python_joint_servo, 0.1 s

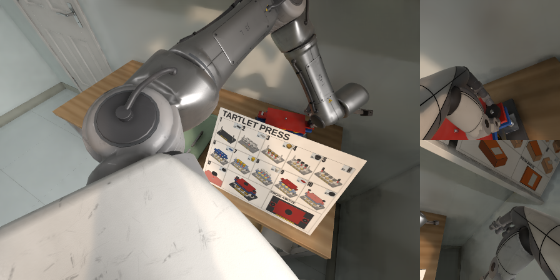R joints 107 49 -56 93 -100 101 -114, 573 -42 542, 0 0 -100, 100 0 0, 104, tips 9 -10 133, 25 112 135, 7 113 135, -11 113 131. L joints 96 45 -125 98 62 -64 135, 723 256 118, 0 1 -100, -66 -75 0, 11, tips 15 -31 133, 18 -69 135, 7 -47 74, -11 -43 66. Torso joints 761. Base. Head 58 53. Camera 96 63 652, 32 51 -80, 84 -54 0
right.servo_j([1.869, 0.859, -0.986, 1.630, -1.737, 1.758, -1.998])
right.gripper.move(0.104)
right.move_thumb(0.009, -0.010, 0.133)
right.move_index(0.025, 0.112, 0.135)
right.move_middle(0.007, 0.113, 0.135)
right.move_ring(-0.011, 0.113, 0.131)
left.servo_j([1.679, 0.781, -2.173, 1.710, 1.078, -1.115, 2.361])
left.gripper.move(0.011)
left.move_thumb(0.015, -0.031, 0.133)
left.move_index(0.018, -0.069, 0.135)
left.move_middle(0.007, -0.047, 0.074)
left.move_ring(-0.011, -0.043, 0.066)
torso.move(0.761)
base.move(0.000, 0.000, 0.000)
head.move(1.006, 0.921)

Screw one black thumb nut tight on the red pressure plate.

left.servo_j([1.634, 0.915, -2.177, 1.777, 0.772, -0.865, 2.094])
left.gripper.move(0.000)
left.move_thumb(0.017, -0.053, 0.126)
left.move_index(0.021, -0.047, 0.127)
left.move_middle(0.007, -0.047, 0.071)
left.move_ring(-0.011, -0.044, 0.063)
